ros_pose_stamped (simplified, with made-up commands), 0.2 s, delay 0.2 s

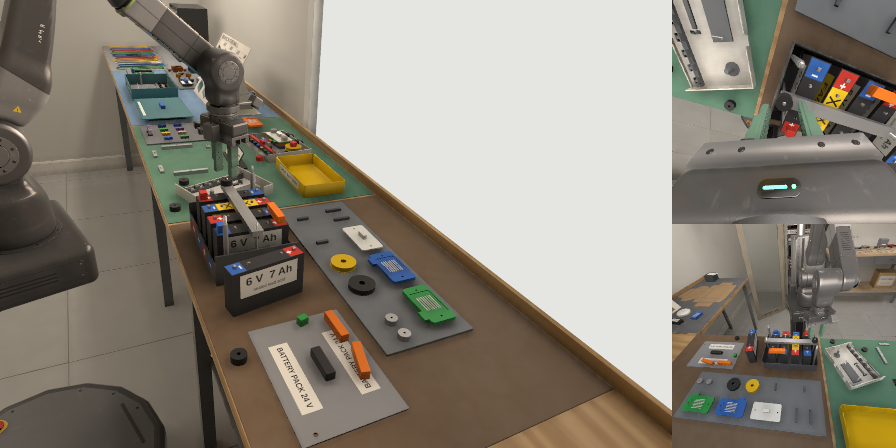R 479 -92 999, 0 0 -100, 16 -99 0, 40. Base. Camera -27 -1010 1433, 60 64 -48, 75 -66 8
pose: {position: {x: 0.4791, y: -0.0923, z: 0.9993}, orientation: {x: 0.997, y: 0.081, z: 0.002, w: 0.001}}
gripper: {position: 0.0401}
base: {forward: 0.0000, left: 0.0000, turn_left: 0.000}

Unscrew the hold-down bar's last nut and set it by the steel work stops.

pose: {position: {x: 0.4802, y: -0.0927, z: 0.9742}, orientation: {x: 0.997, y: 0.081, z: 0.001, w: 0.001}}
gripper: {position: 0.0001}
